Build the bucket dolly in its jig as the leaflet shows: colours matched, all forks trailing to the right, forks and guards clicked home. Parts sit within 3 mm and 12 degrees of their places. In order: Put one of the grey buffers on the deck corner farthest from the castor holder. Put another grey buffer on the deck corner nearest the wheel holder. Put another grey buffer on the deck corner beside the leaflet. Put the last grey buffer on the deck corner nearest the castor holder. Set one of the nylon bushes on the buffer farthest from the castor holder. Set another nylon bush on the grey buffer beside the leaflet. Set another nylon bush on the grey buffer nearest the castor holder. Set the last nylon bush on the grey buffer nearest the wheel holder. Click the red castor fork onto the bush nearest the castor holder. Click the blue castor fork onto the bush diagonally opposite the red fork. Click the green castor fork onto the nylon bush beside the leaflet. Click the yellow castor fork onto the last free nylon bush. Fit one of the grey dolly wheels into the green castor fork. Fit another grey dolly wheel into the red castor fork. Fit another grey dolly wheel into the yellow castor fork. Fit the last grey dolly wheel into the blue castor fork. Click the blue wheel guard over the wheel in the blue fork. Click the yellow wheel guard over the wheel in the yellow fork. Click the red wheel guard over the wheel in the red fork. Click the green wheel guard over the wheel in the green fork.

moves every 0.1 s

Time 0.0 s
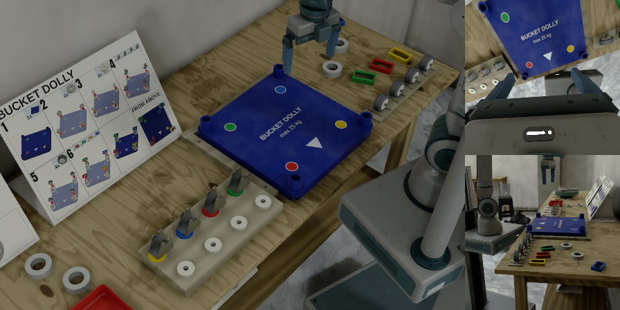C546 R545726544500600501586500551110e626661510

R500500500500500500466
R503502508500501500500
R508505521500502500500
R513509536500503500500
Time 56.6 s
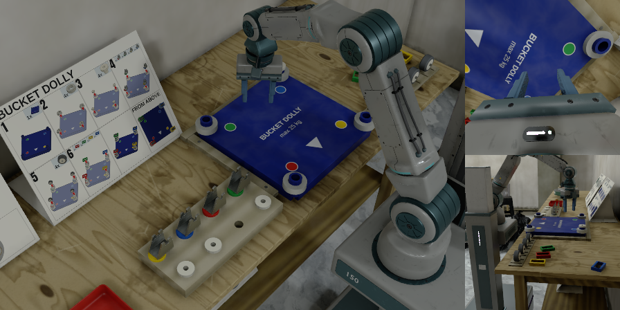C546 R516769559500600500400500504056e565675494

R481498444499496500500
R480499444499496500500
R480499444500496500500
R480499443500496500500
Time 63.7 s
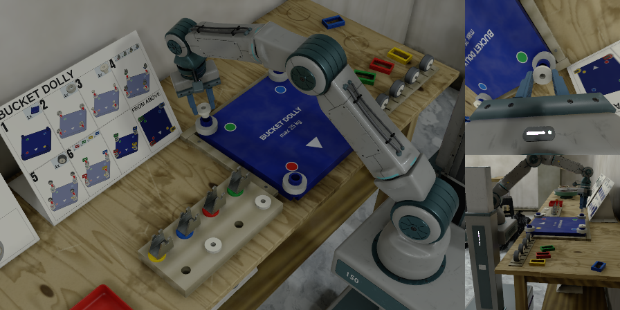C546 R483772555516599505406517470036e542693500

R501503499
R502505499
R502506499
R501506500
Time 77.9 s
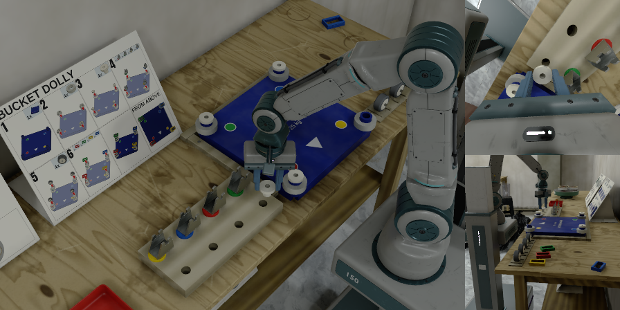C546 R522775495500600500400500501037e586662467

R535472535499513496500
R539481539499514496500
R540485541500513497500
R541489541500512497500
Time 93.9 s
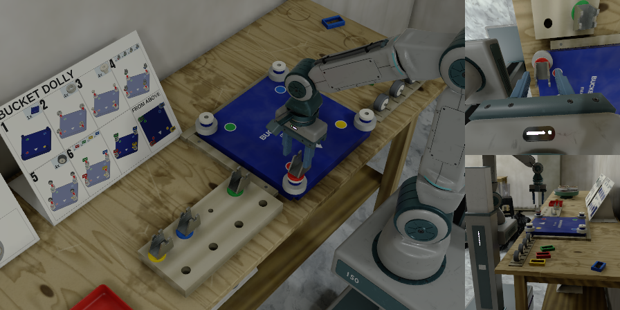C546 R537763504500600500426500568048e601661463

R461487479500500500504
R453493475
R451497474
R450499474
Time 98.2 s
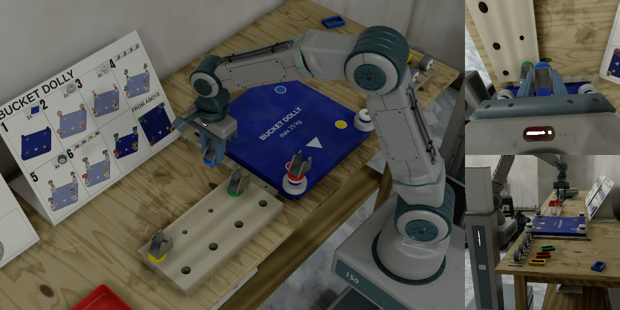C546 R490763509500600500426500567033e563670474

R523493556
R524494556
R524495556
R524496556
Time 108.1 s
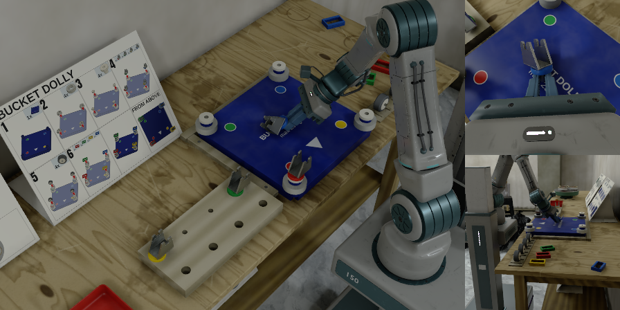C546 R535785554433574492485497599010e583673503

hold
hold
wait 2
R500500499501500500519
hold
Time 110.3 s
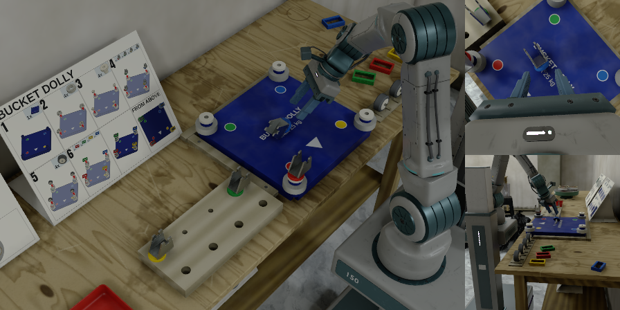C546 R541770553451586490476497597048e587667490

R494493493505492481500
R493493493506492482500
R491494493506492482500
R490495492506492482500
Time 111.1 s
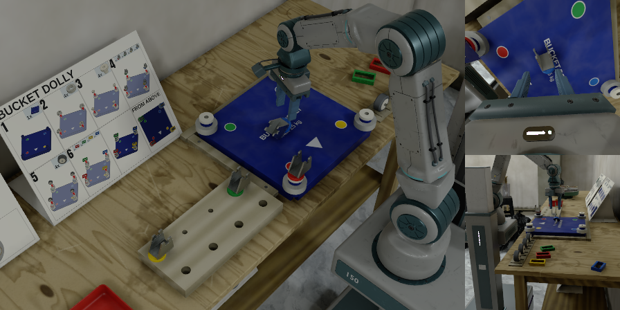C546 R533766547500600502454498589048e579666482

R489500493509492483500
R489501494509492483500
R490501494510492483500
R491502495510492484500
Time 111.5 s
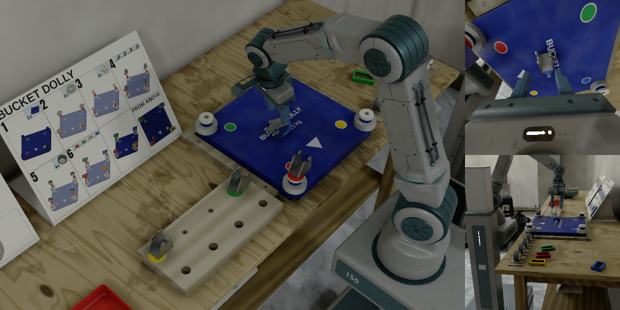C546 R529767544522596517444498583048e571668479

R492502496511491484500
R493502497511492484500
R493503497512492485500
R495506498511493487500
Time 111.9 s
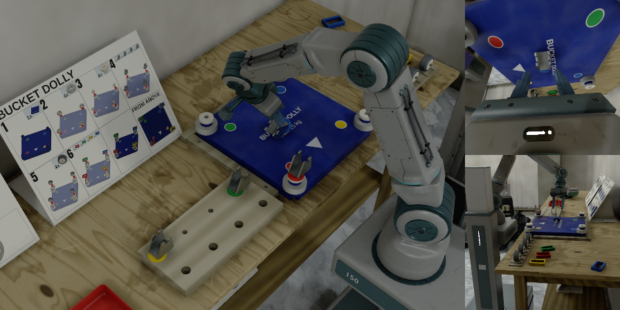C546 R526768543538586535435499576048e563671477

R496510499509494490500
R498513500505496494500
R499513500
R501508500
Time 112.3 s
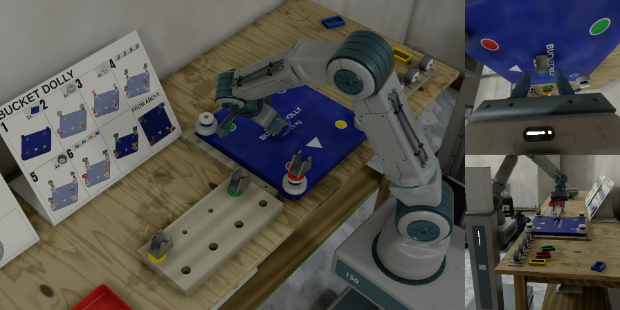C546 R525772543543580542431499572048e557673475

hold
hold
hold
R500502500500501500500
R501503501500501499500
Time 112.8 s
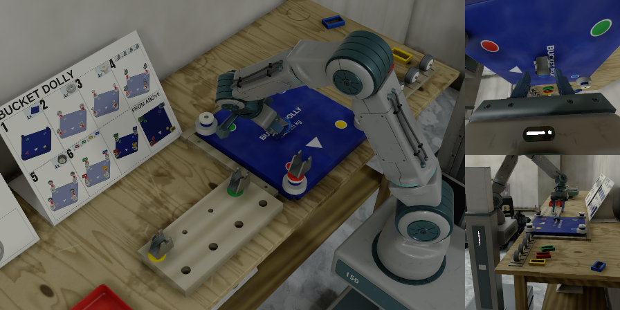C546 R525773543543580541432499573048e556674475

R502505503
R502505503501501499500
R503505503
R502505502
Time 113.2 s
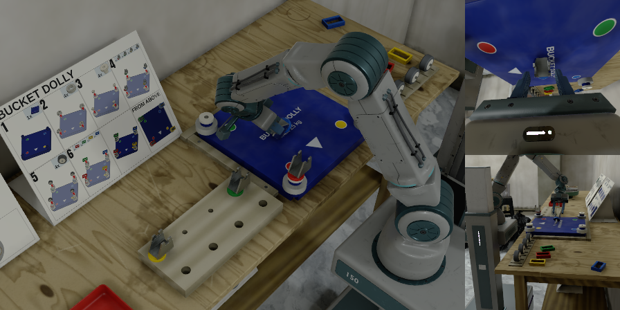C546 R526775544544579541432499574048e555675476

R503505503
R503505503
R503505502
R503505502
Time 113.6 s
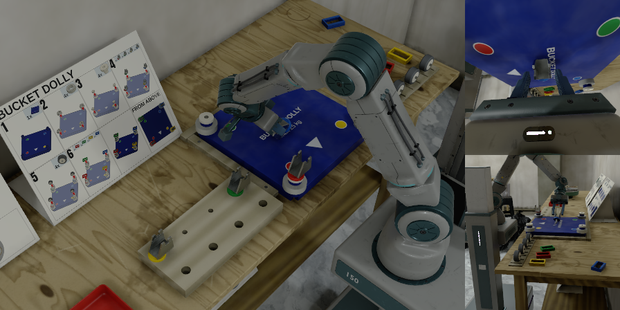C546 R527777545544579541432499574048e554675477

R503505502
R503505503
R503504503
R503504502
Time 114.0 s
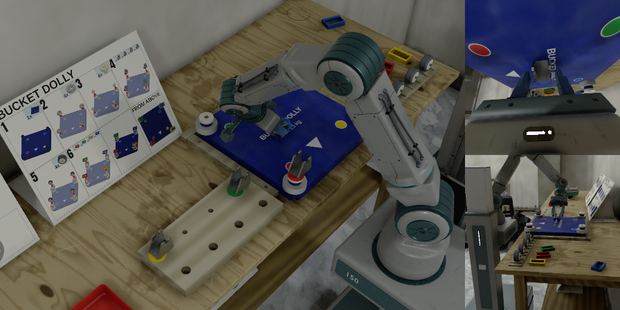C546 R528779546544579541432499574048e553676477

R502505502
R502505502
R502505503
R503505503
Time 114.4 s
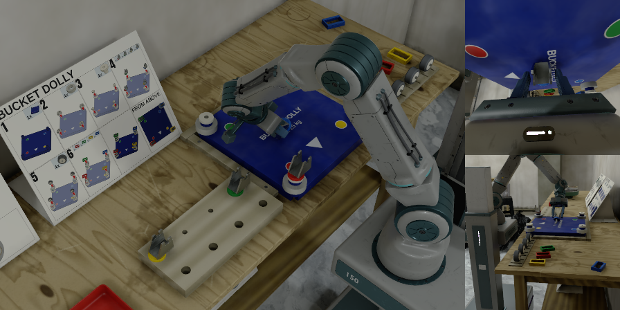C546 R530781547544579541432499574048e552676478

R503505503
R503505502
R502503502
R501502501
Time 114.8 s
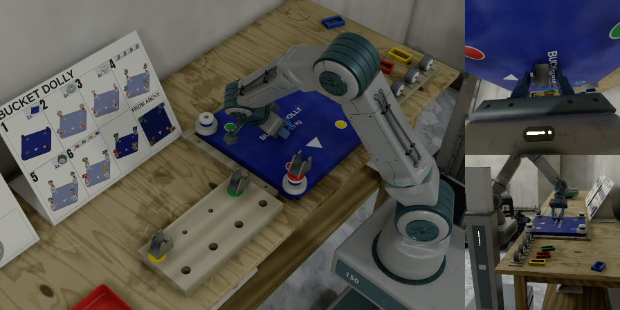C546 R530783548544579541432499574048e552677479

hold
hold
hold
R500500500500500500471
hold
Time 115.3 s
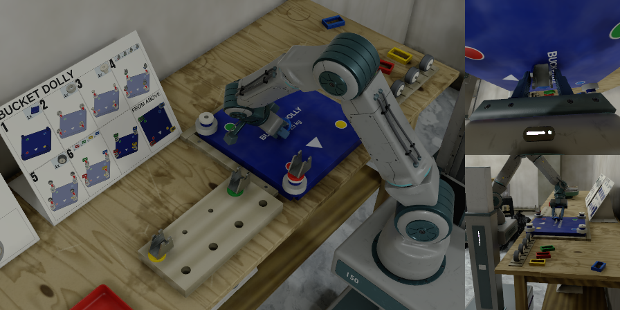C546 R530783548544579541432499574033e552677479

hold
hold
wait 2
R500484500
R500470500
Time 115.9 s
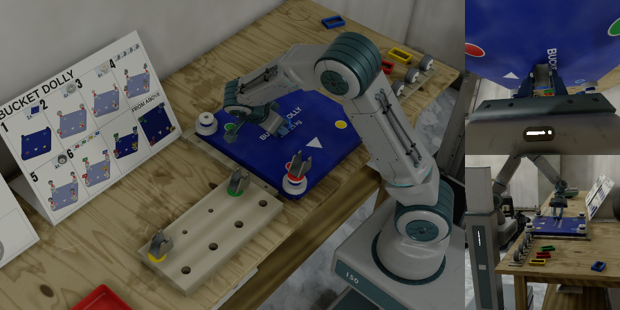C546 R530779548544579542432499574033e552677479

R501463501499504501500
R501469503498508502500
R501478506498514503500
R502485507498518503500
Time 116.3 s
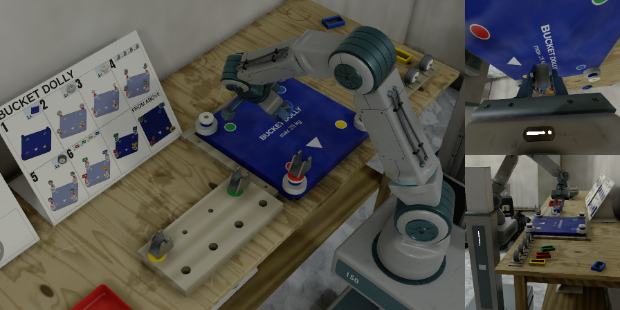C546 R531768550547582533443499582033e558673478

R502490507497520504500
R501492508497520505500
R501493508498520505500
R501494508498521505500
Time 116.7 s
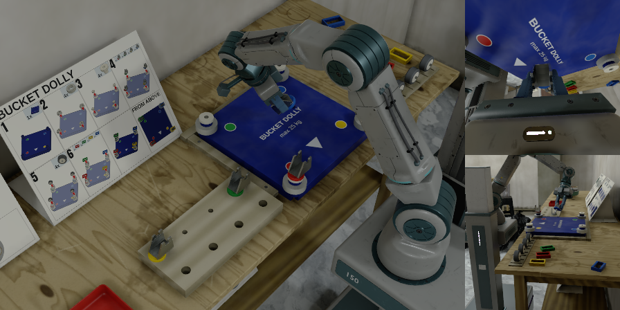C546 R532765553548586517468499595033e556675483

R501495510499521505500
R501495511499520505500
R501495512499520505500
R501495512500520506500
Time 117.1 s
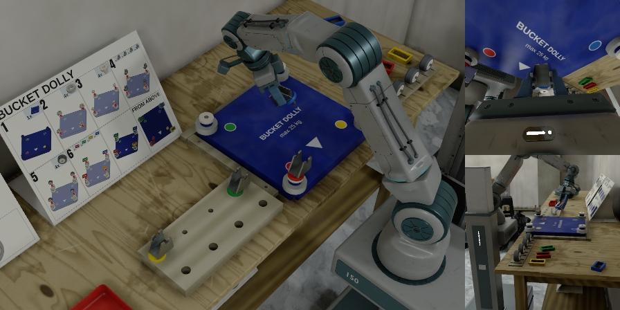C546 R532763557545589502496500600033e554678489

R501495514500520506500e501506517
R501495514501520505500e502506517
R500496515501521505500e500507517
R500497515501521505500
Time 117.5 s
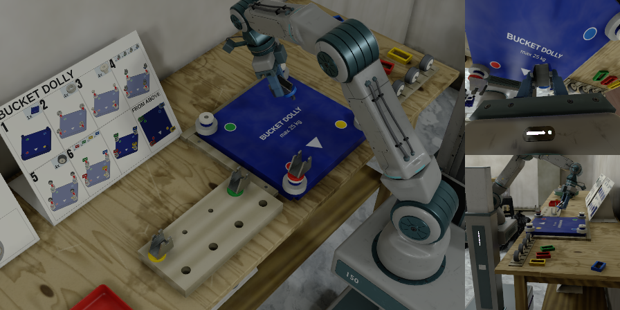C546 R532761562538592493521499598033e555681495

R501497516501520506500
R501497518502520505500
R501497518503520505500
R500498518503520505500
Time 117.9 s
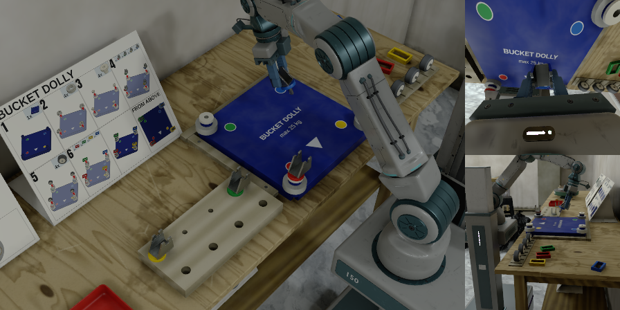C546 R532760570527595485551500586033e555684501

R501498518503520505500
R500498519503520504500
R500498519504520504500
R501499519504521504500
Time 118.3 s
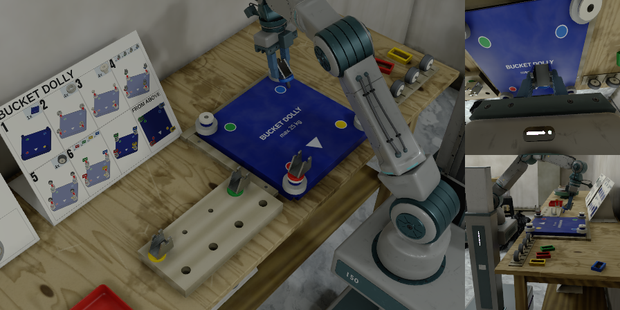C546 R533760577516597483573500569033e555686506

R501499519504521504500
R500499520505520503500
R501500520505520503500
R501499520505520503500
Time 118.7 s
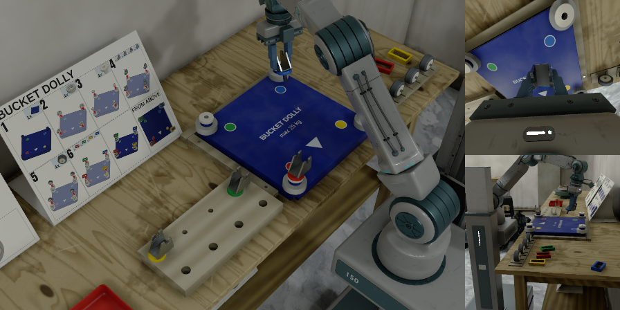C546 R533760585507599486589500545033e556689510

R502499519505520503500
R501500519505520502500
R501501518506520501500
R501501519506520501500
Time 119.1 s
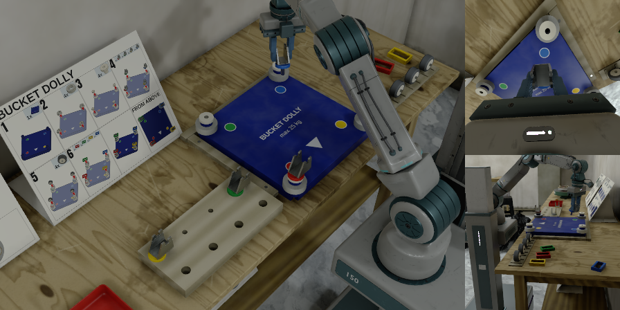C546 R533760593502600492598500519033e556691513

R502500518506520501500
R502501518505521501500
R502501517505521500500
R501501516506520499500
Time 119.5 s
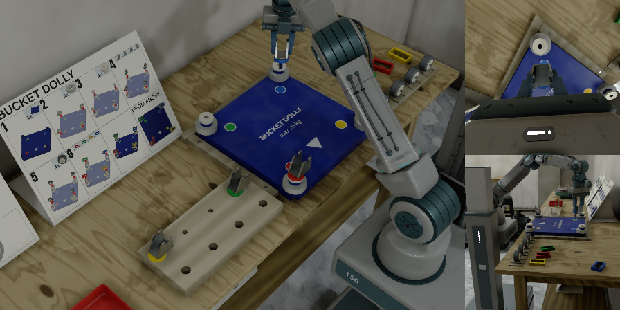C546 R534760600500600499600500490033e555693515

R502501515506520499500
R502502514506520499500
R502502514506520499500
R502502512505520498500
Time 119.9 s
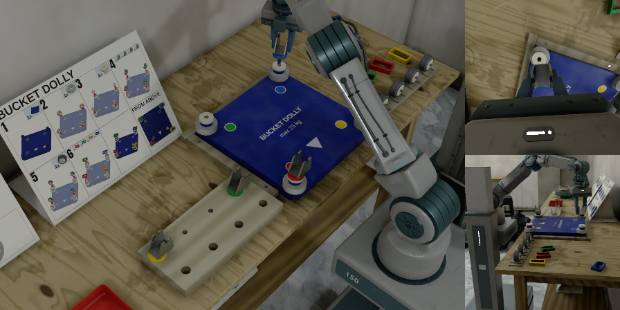C546 R535761606502600507593501463033e552695516

R503502511505520498500
R503503512505520497500
R502504511505519497500
R502506509504517497500
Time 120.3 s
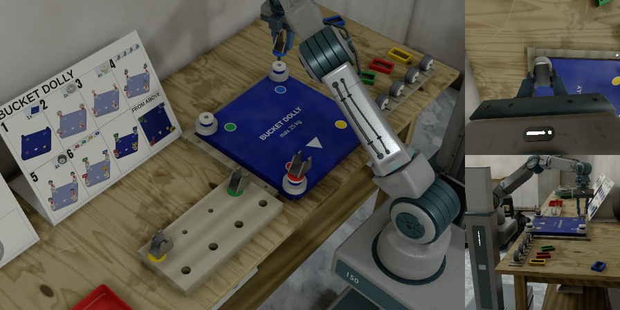C546 R536763610509599512580500439033e549700517

R502507506503512498500
R502507504502507499500
R500505502
R500502500500501500500
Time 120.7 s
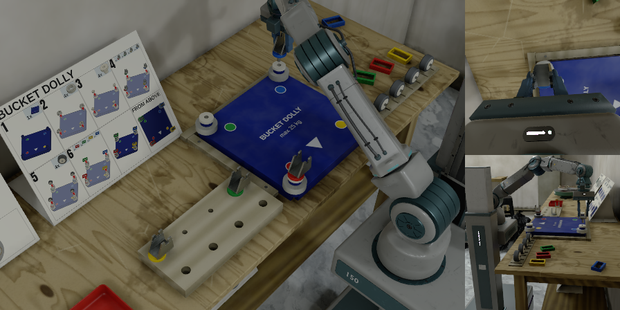C546 R536765612511599513574501432033e547702518

hold
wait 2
R500500500
R501502500
R501505500
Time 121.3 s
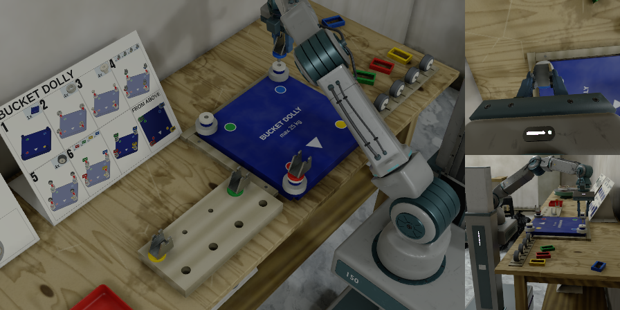C546 R536766612511599513574501432033e547702518

R501506500
R500506500
R500506500
R500506500
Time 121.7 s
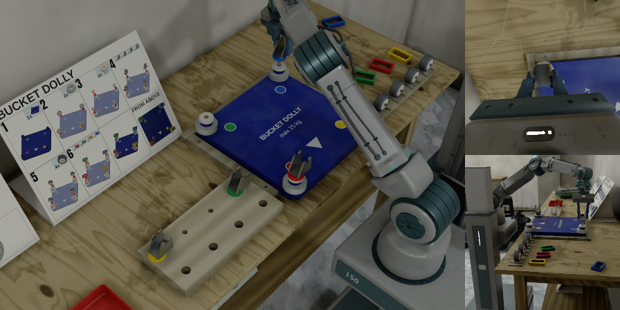C546 R537768612511599513574501432033e547703518

R500505499
R500505499
R500505500
R500506500
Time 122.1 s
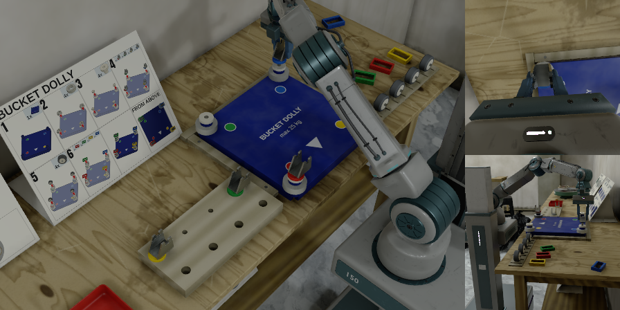C546 R537771612511599513574501432033e546703518

R501506500
R500506500
R500505500
R500506500
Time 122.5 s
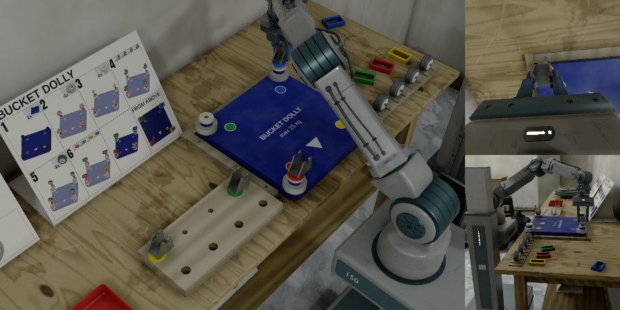C546 R537773612511599513574500432033e546704518

R501505499
R500505500
R500503500
hold
hold
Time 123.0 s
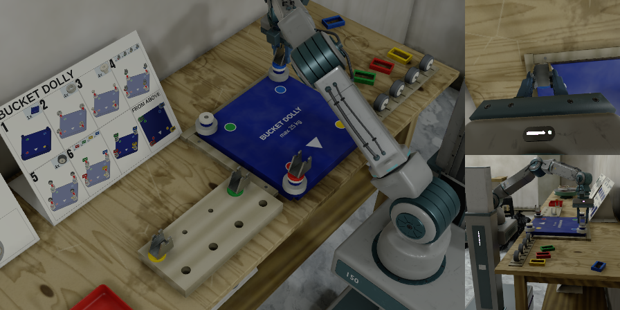C546 R537775612511599513574501432033e546704518

R500510500
R500518500
R500522500
R500525499
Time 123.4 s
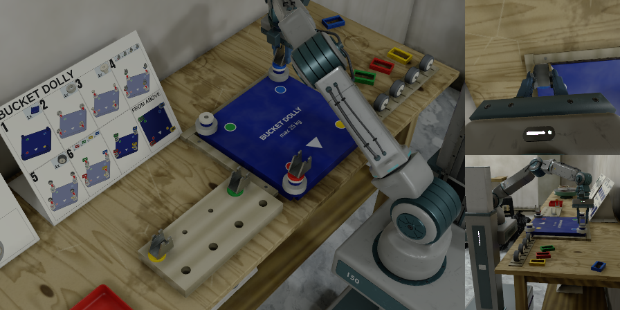C546 R537775612510599514574502432033e546705519

hold
R500522499
R500512499
R500502499
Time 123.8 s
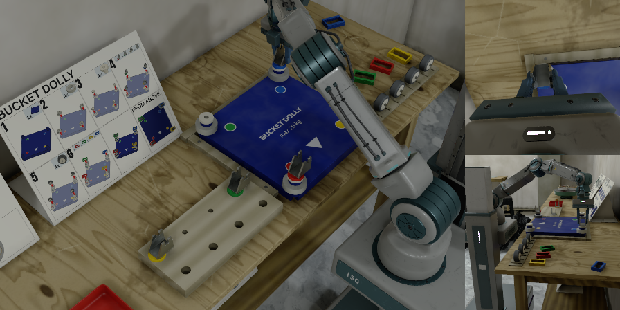C546 R537775612511599513574501432033e546705519

R500498499
R500496499
R500495499
hold
hold
R500499499500500500500
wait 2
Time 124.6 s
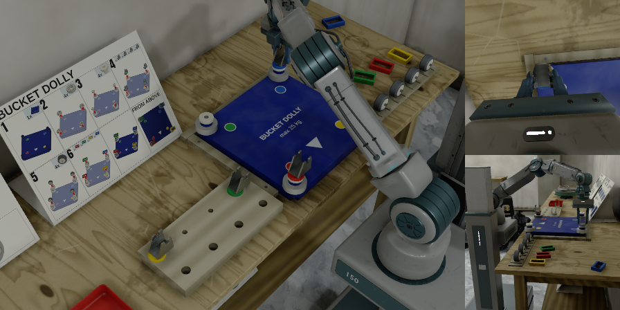C546 R537775612511598513574501432033e546704518

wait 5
R500500500500500500515
hold
hold
hold
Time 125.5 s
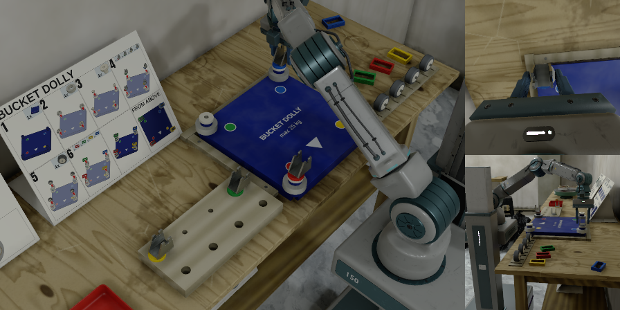C546 R537775612511599513574501432048e546704518

R500496499
R500482499
R499469498499500500500
R498465494
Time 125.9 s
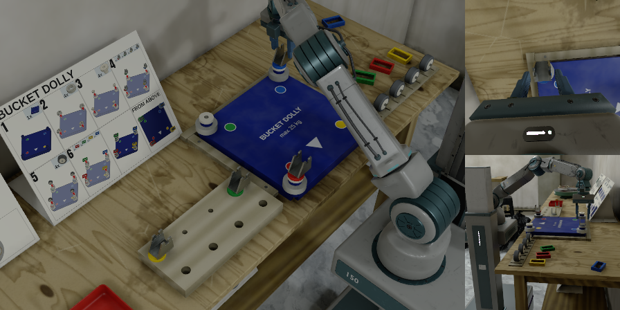C546 R536767611511599513574500432048e547703518

R496472486
R491481470499500501500
R487488455498500502504
R484493446497500502500
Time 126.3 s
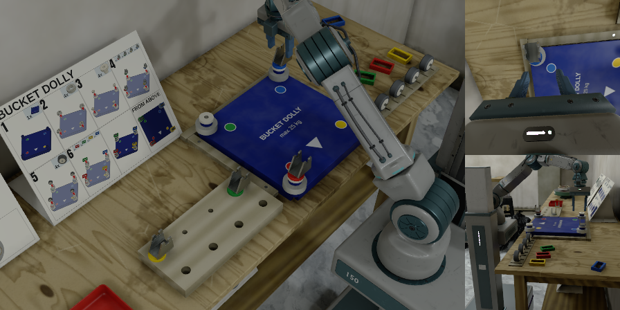C546 R533760598509599511574501432052e547694509

R483495444498500502500
R483497443498500502500
R483498443498500501500
R484499444498500501500
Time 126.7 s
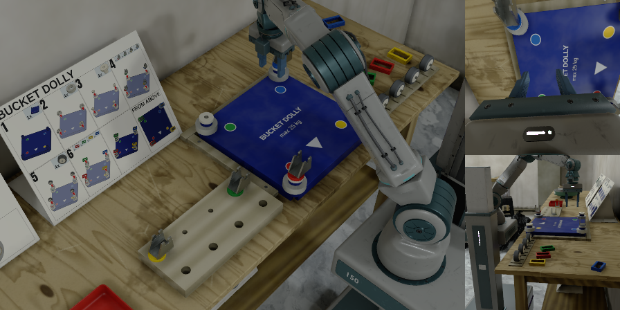C546 R526759576507599509574501433052e548683491

R483500444498500501500
R483501443498500501500
R483502443498500501500
R483503444498500501500
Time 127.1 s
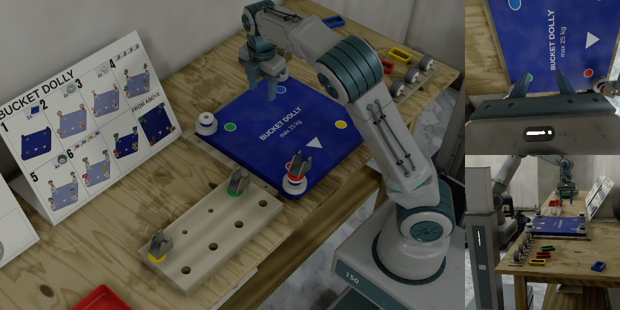C546 R519759553505600507574501433052e552676475

R483503444498501501500
R483504444498501501500
R483506444498500501500
R483507445497500502500
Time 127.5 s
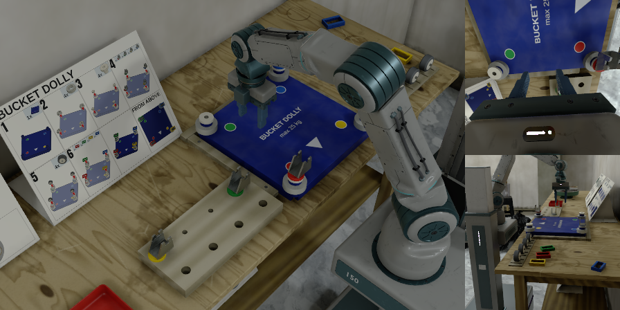C546 R512761531504600504573500432052e559671464

R484509445
R483512445498500502500
R484515447498500502500
R486519455497500502500
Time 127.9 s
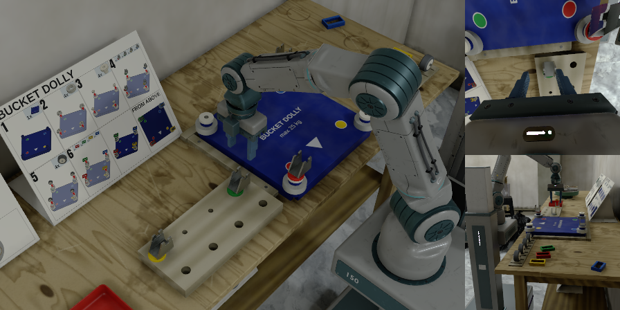C546 R505766509501600502573500432052e564669457

R490521466
R494519481
R498513492
R500506499
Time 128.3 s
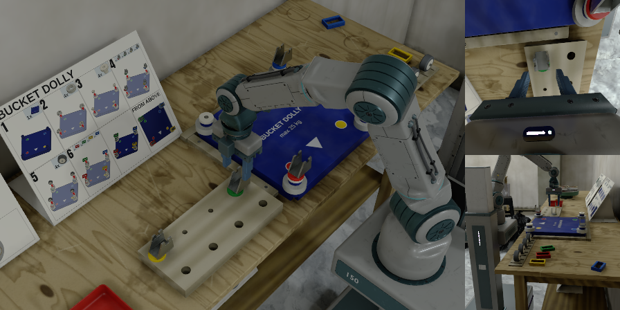C546 R503773502501600500573500432052e562670454

R500502500
hold
hold
R500503501
R501517501500499501500
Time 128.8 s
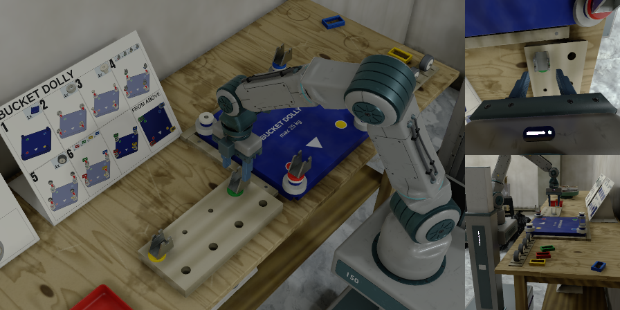C546 R503774502500600500573500432052e561670454

R501532501
R501534501
R500526501
R500513500
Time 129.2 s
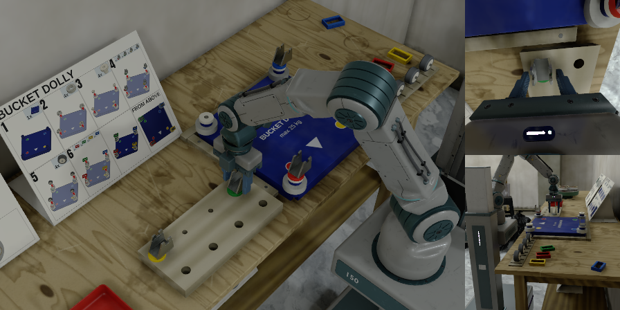C546 R503786503500600500574500433052e555674454

R500505500
hold
R500500500500500500467
hold
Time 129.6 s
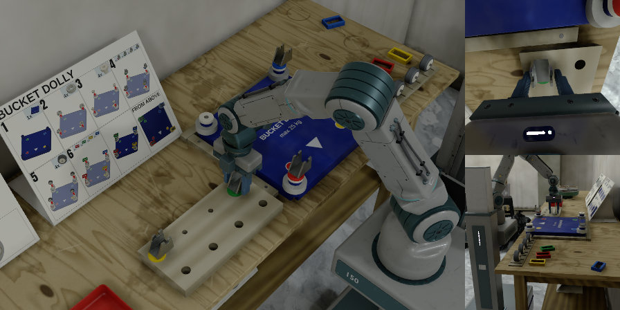C546 R503787503500600500574500433033e554674454

hold
hold
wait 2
R500486500
R500471501
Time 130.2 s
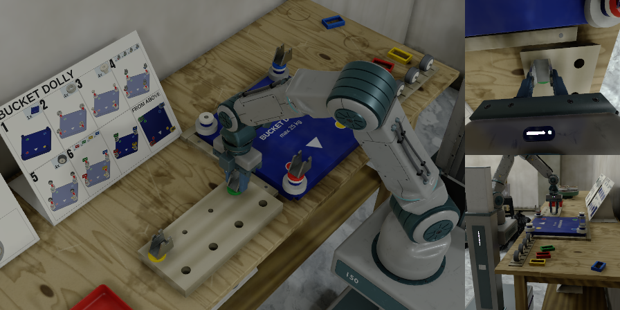C546 R503785502500600500574500433033e555674454

R498458507
R494455516
R488459530
R485468541
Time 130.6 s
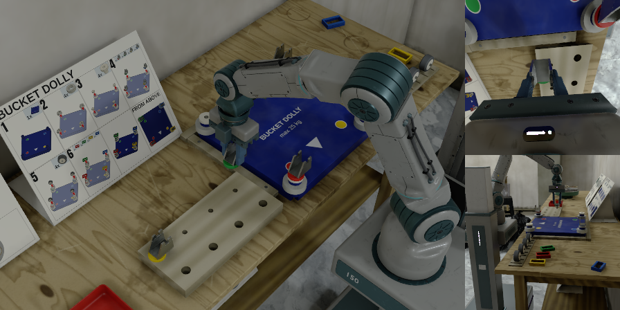C546 R500767511500600500574500433033e560671456

R483478549
R482485552
R481490553
R481494553
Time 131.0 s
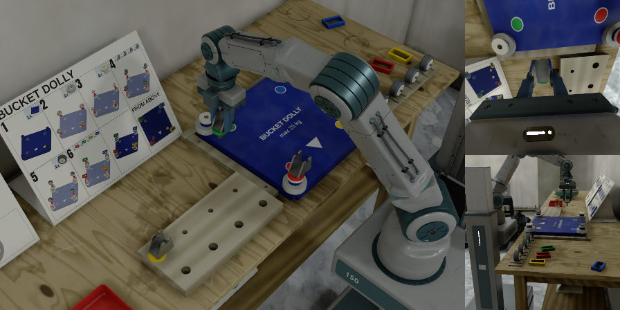C546 R493761531500600500574500433033e549677465

R480498553
R481502552
R483507547
R487511538
